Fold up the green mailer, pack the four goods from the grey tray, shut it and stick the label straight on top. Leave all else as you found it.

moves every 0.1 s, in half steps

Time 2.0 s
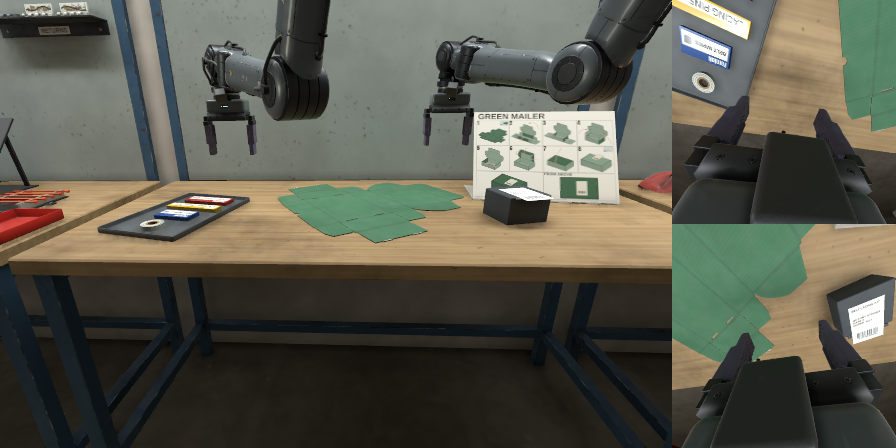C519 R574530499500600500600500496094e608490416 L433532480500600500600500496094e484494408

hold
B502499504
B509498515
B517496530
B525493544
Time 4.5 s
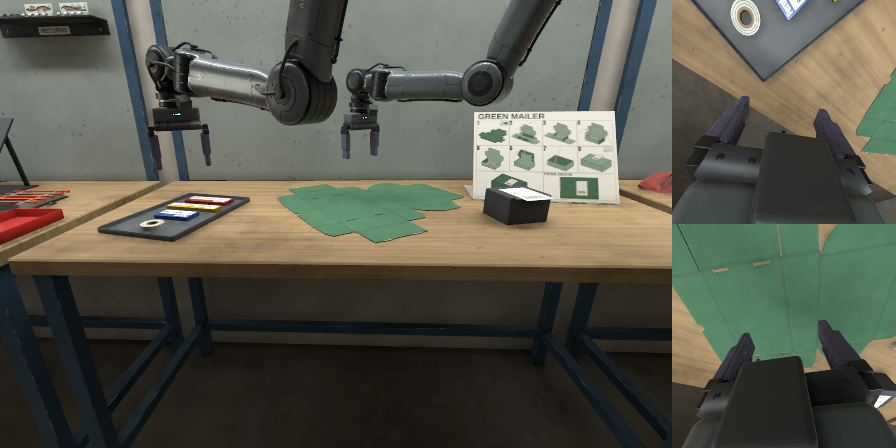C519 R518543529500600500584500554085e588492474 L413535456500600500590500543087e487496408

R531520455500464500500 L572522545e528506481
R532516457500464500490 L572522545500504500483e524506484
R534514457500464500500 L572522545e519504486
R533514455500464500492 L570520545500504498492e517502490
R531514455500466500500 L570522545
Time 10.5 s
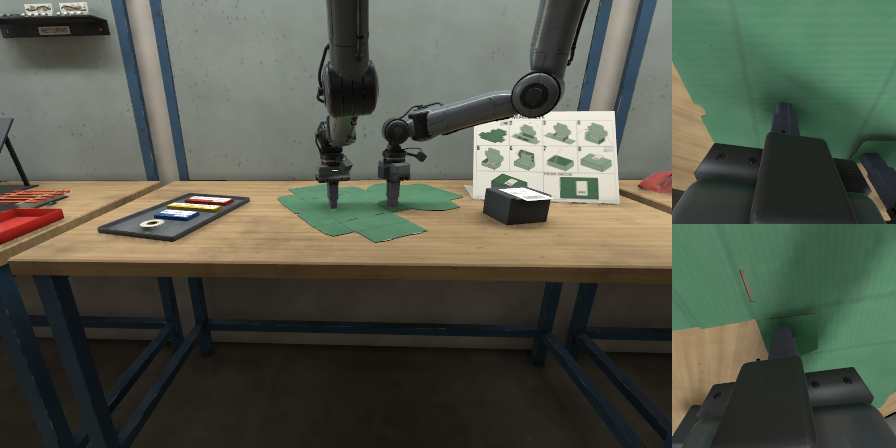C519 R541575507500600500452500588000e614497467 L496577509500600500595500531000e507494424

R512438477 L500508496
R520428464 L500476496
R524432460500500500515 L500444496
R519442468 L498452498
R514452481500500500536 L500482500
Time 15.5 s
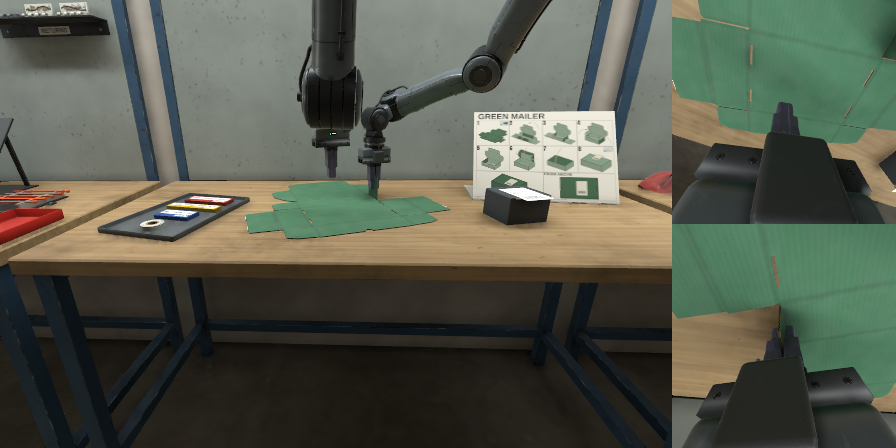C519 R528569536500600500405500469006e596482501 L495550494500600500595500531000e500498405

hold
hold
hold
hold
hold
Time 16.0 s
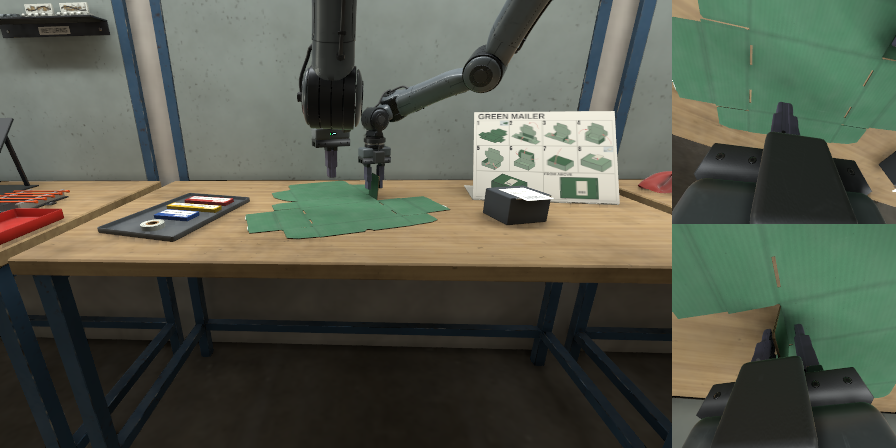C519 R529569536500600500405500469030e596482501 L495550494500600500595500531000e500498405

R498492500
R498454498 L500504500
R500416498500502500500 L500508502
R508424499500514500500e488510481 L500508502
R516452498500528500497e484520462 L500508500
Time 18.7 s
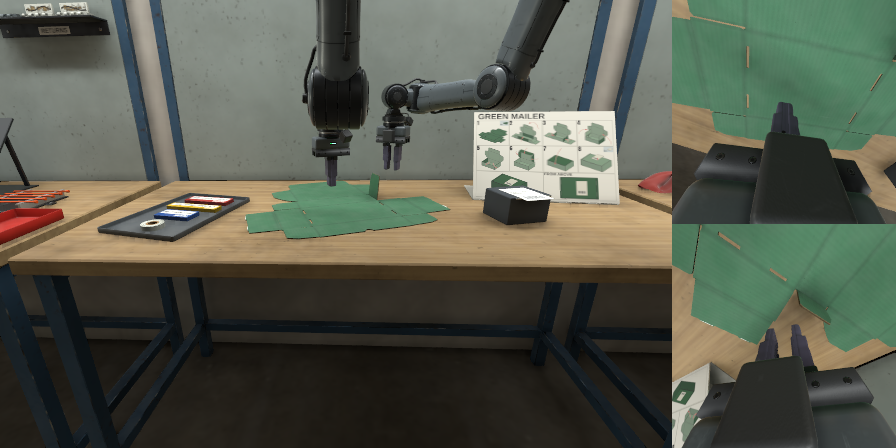C519 R543553532500600500415500552021e596495471 L495557494500600500595500531000e502498405

R521500494500536498500 L500506500
R521500494500534498497 L500506500
R521500494500534500500 L500508500
R523500494500536500500 L500508500
R521500494500536500500 L500506500
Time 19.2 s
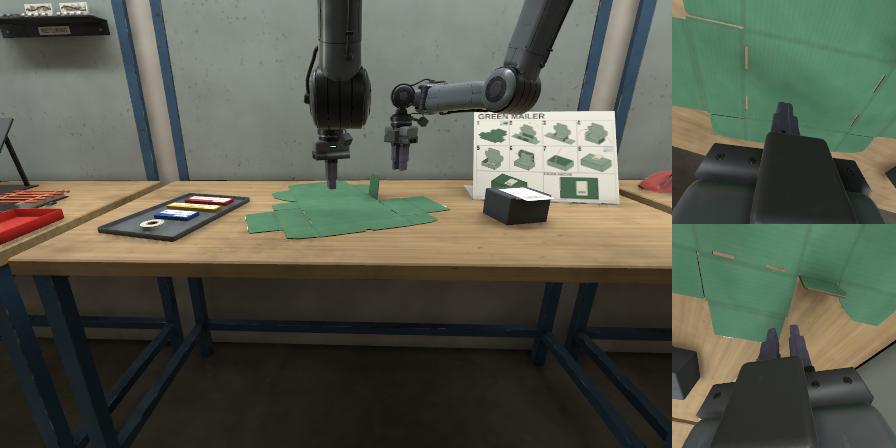C519 R549553531500600500437500578018e599496465 L495559494500600500595500531000e503498405

R521500494500534500497 L500506500
R521500494500534500500 L500508500
R521500494500536500500 L500508498
R521500494500536500500 L500508498
R521500494500536500500 L500508500
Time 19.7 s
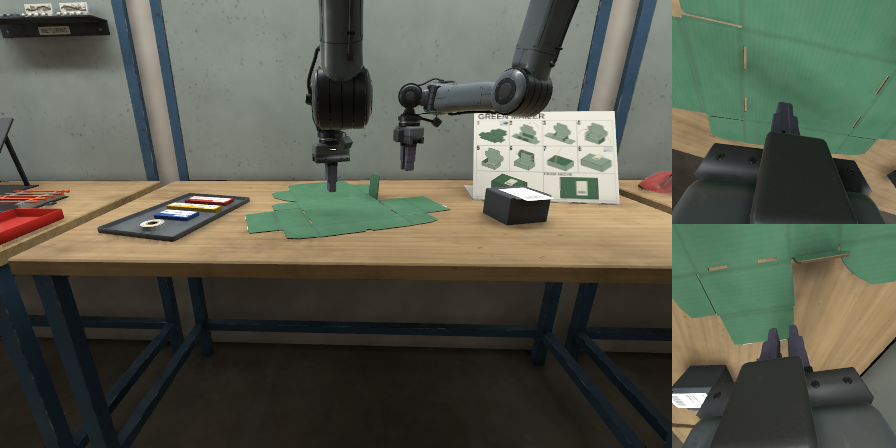C519 R555553529500600499467500594015e602497459 L495561494500600500595500531000e504498405

R520500496500534498500 L500506502
R520500496500534498496 L500506502
R521500494500536500500 L500506500
R523500494502536500495 L500508498
R523502494500536500500 L500508500
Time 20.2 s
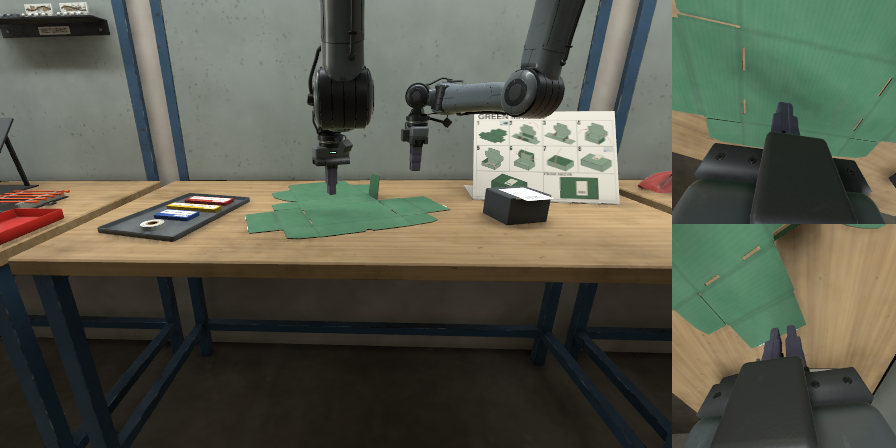C519 R560553528500600500501500600010e606498455 L495563494500600500595500531000e504498405

R521500494500536500500 L500506500
R521500494500534500500 L500506500
R521500494500534500500 L500508500
R521500494500536500503 L500508500
R520500496500536500500 L500506500
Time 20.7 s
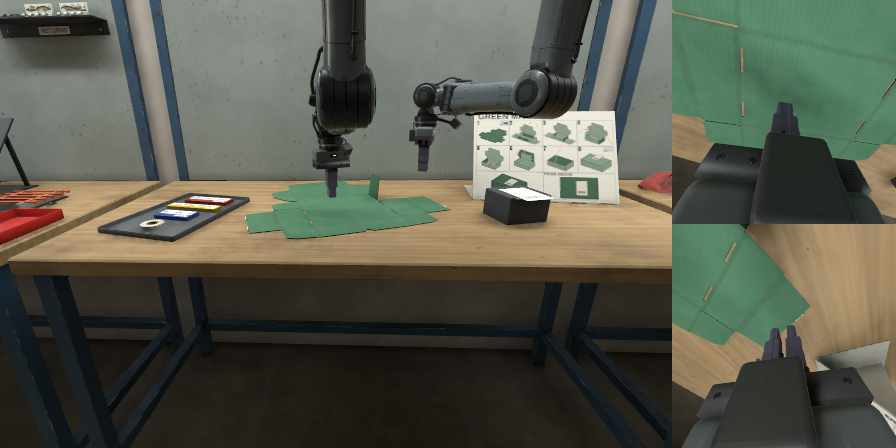C519 R566553526500600500535500594010e609498450 L495565494500600500595500531000e505498406

R521500494500534500500 L500508500
R521500494500534500497 L500508500
R520500496500536498500 L500506500
R521500494500536498500 L500506500
R521500494500534500500 L500508500
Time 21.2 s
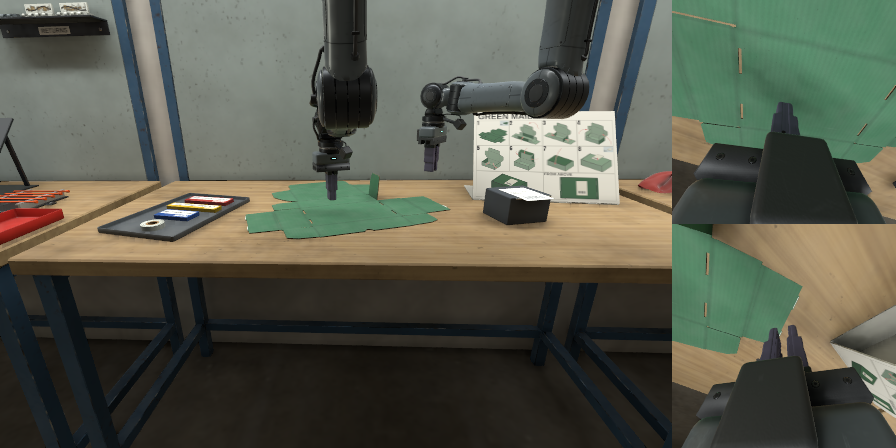C519 R572553525501600500564500577013e612498446 L495567494500600500595500531000e505498406

R521500494500534500493 L500508500
R521502494500536500500 L500506500
R520504496502536500495 L500506500
R521506494500536500500 L500508500
R523512492500534500500 L500508500
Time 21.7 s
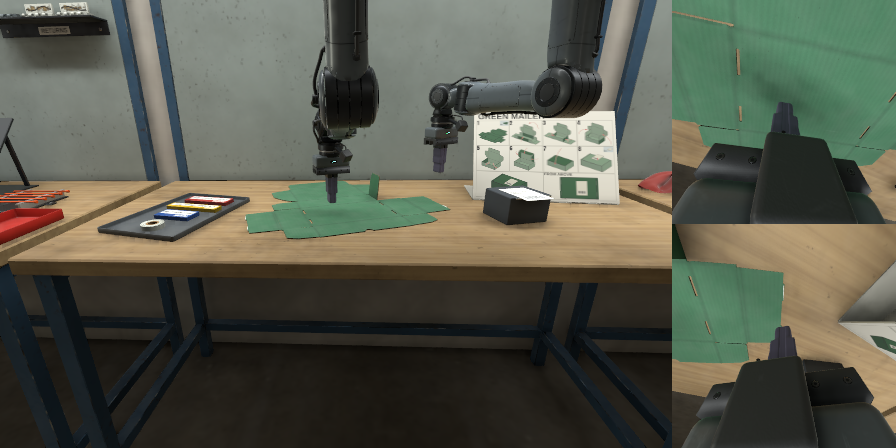C519 R578554523500600500586500551000e615497442 L495569494500600500595500531000e506498406

R521526494500534500500 L500506500
R518544496500530500500 L500506500
R510568497500518500500 L500508500
R504580498500508500500 L500506500
R502552500 L500504500
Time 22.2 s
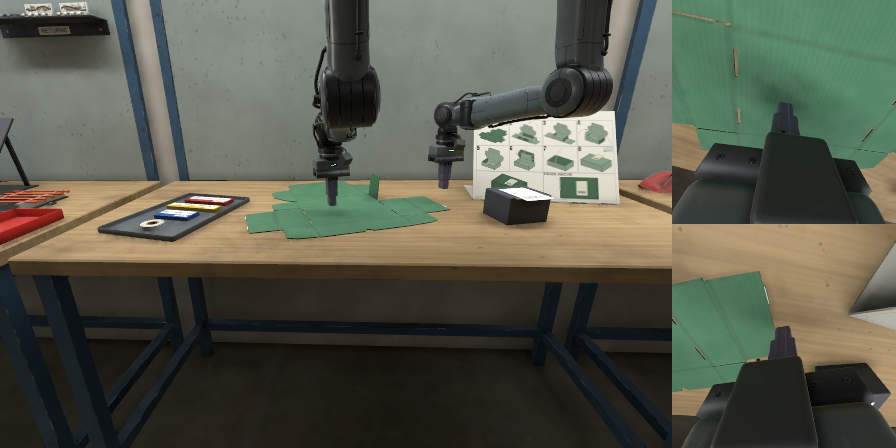C519 R582568522500600499595500530000e620497443 L495571494500600500595500531000e507498407

R500516500
hold
R500500500
R500504500 L500502500
R496520502500498500500 L502520500
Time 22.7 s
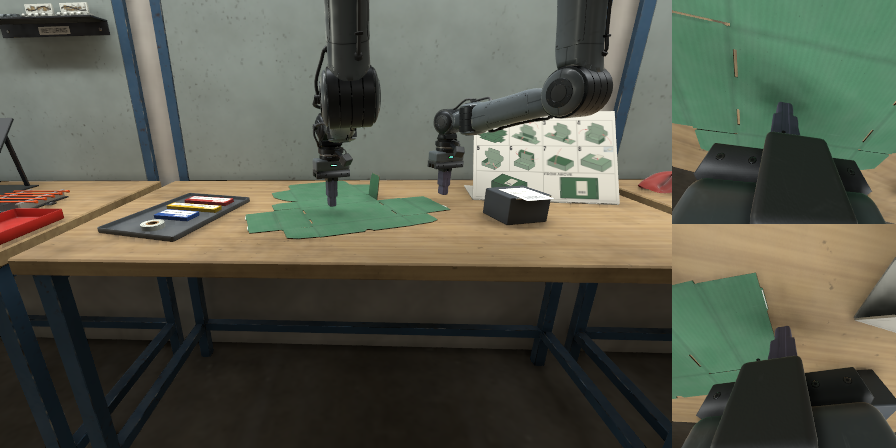C519 R582571522500600500595500531000e621497443 L495572494500600500595500531000e507498407

R494536501 L502536500
R494534499 L502534500
R494524497502500500500 L500524500
R492512497 L500516500
R492504497 L500514498
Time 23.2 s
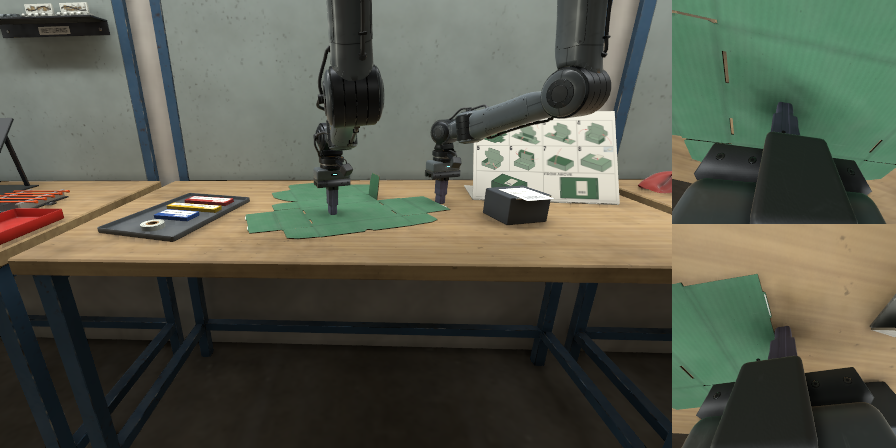C519 R580578521500600500595500531000e622497446 L496577494500600500595500531000e508497409

R490500499
R490498497
R492488497
R492478497
R488468497
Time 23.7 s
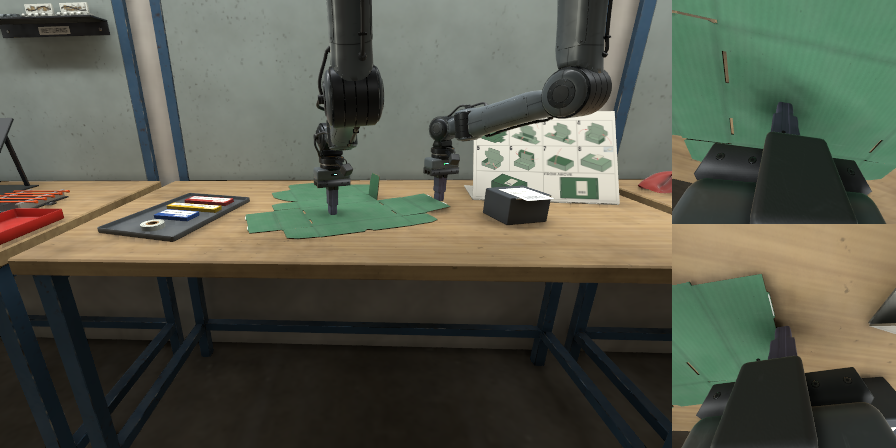C519 R579575521501600501595499531000e622497446 L496577494500600500595500531000e508498409

R484462494
R480458494
R475458492
R469460489
R463460486
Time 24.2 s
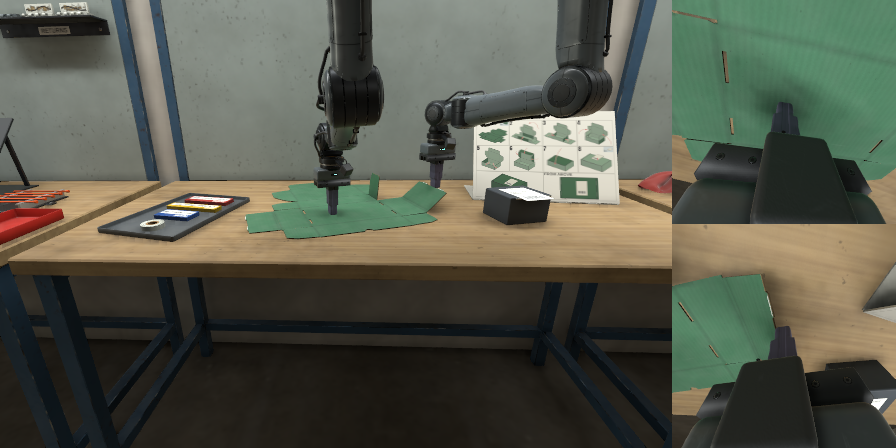C519 R574564520501600500595499531000e621497444 L496577494500600500595500531000e508498409

R457464486
R455470486
R451478483
R459486486
R500506500
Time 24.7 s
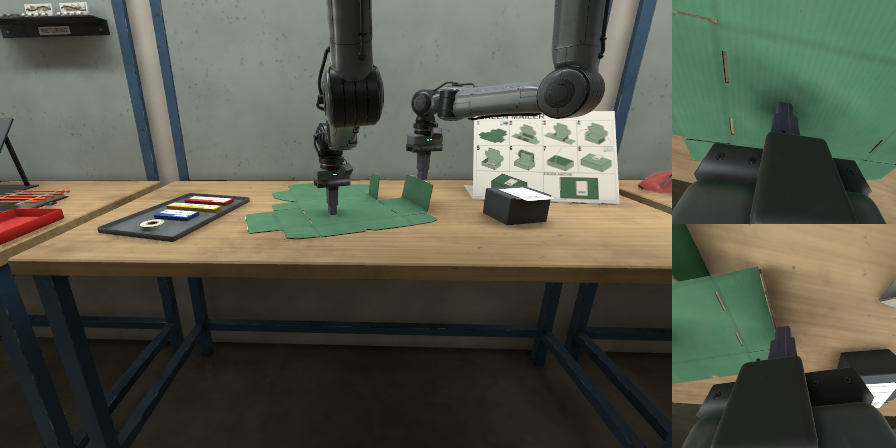C519 R563558516500600501595500531000e620498446 L496577494500600500595500531000e508498409

R543526514
R561540518
R555542517
R547530517
R542516506
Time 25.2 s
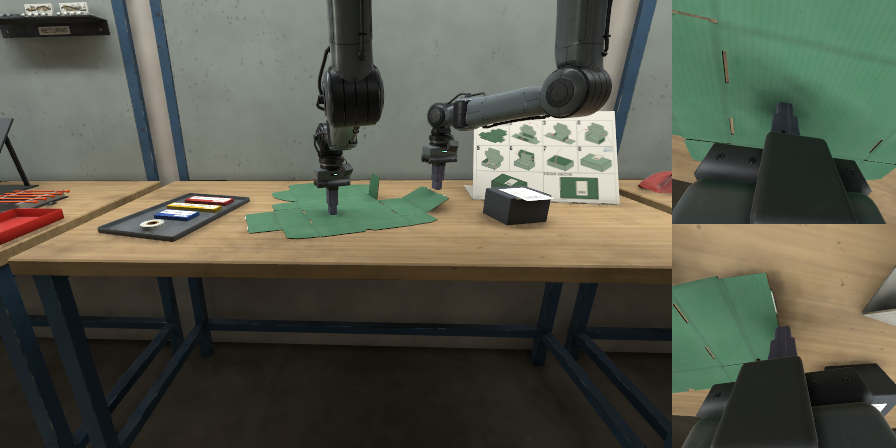C519 R577567521500600500595500531000e621497443 L496577494500600500595500531000e508498409

R538506465
R534500421
R532498401
R525496404
R490498417
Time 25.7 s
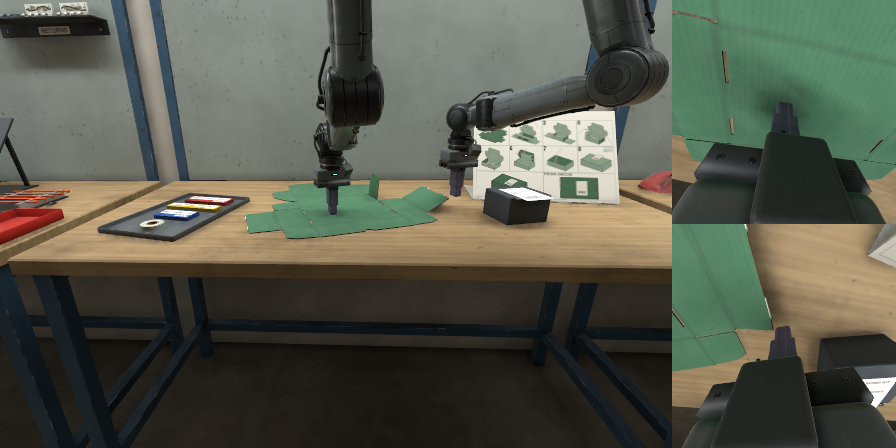C519 R585567499500600500595500531000e632492427 L496577494500600500595500531000e508498409

R455504429
R433514449
R433524463
R458518482
hold
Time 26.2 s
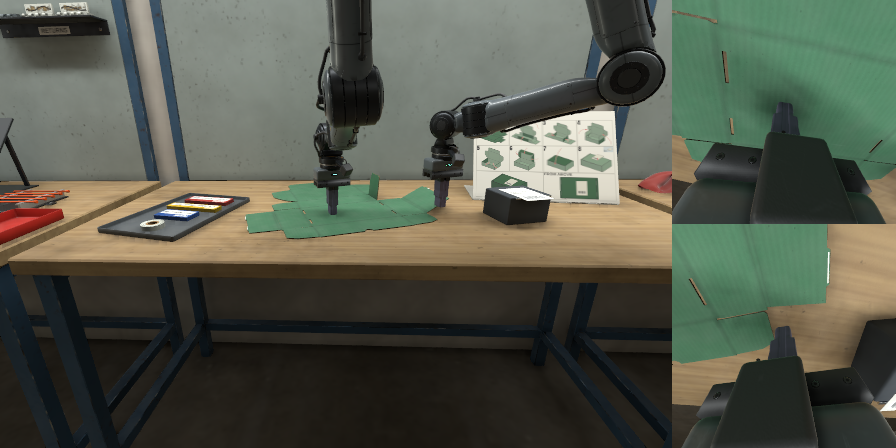C519 R571570488500600501595499531000e640492435 L496577494500600500595500531000e508498409

hold
hold
R494520499
R490538497e492508519
R492536497e492506517
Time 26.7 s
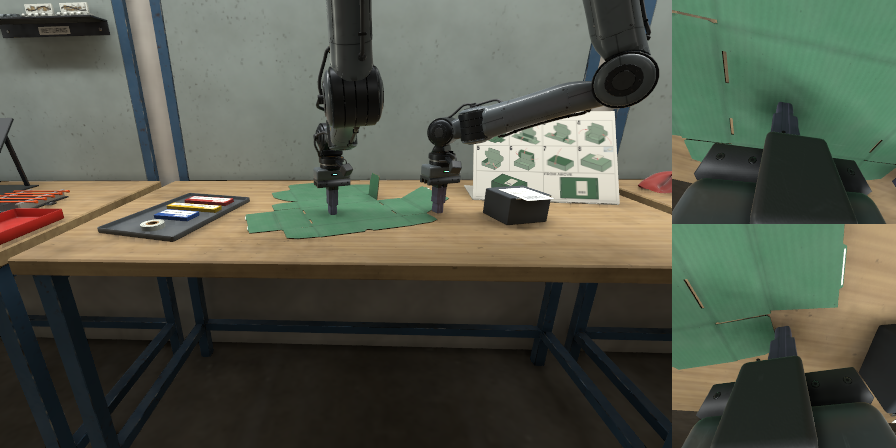C519 R569576488500600500595500531000e639492437 L496577494500600500595500531000e508498409

R496524500e493504509
R494512497e493502505
R492504497e495502506
R492498497e497502506
R490496497e498504504
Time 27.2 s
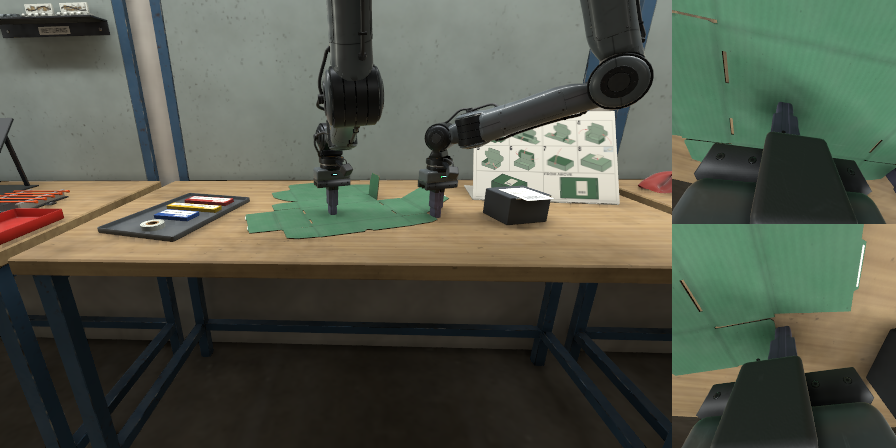C519 R568578487501600500595499531000e638493439 L496577494500600500595500531000e508497409

R490488497e498502500
R490478497e498498496 L500514498
R488468497e501498494 L500514496500498500500
R486464497e500500496
R482462494e498500498
